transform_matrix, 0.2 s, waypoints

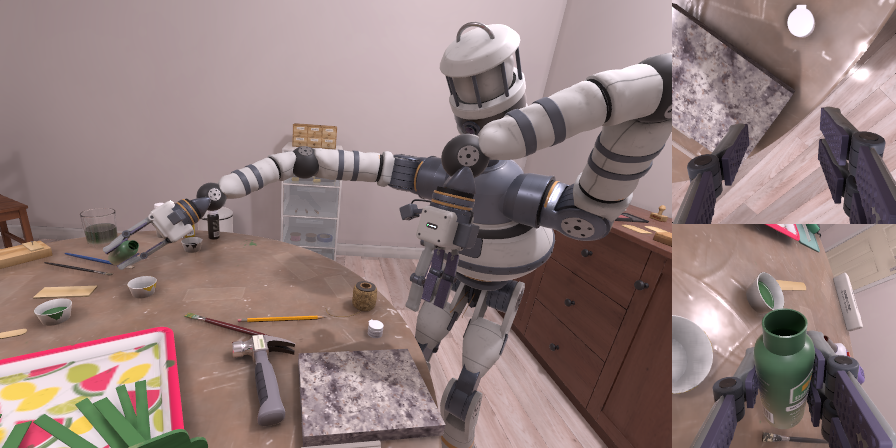R 730 -465 82, 90 -1 -43, 37 -49 79, 30. L 434 86 126, 21 0 -98, -98 6 -21, 55. Camera 903 301 413, -70 -63 -33, -69 72 7
right matrix: 0.218 0.365 0.905 0.730 0.874 -0.486 -0.015 -0.465 0.434 0.794 -0.425 0.082; gripper: 0.030
left matrix: -0.059 -0.976 0.209 0.434 -0.998 0.060 -0.002 0.086 -0.011 -0.208 -0.978 0.126; gripper: 0.055

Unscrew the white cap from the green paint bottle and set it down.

right matrix: 0.147 0.397 0.906 0.731 0.946 -0.323 -0.012 -0.465 0.288 0.859 -0.423 0.073; gripper: 0.000
left matrix: -0.057 -0.943 0.329 0.435 -0.998 0.062 0.003 0.142 -0.023 -0.328 -0.944 0.146
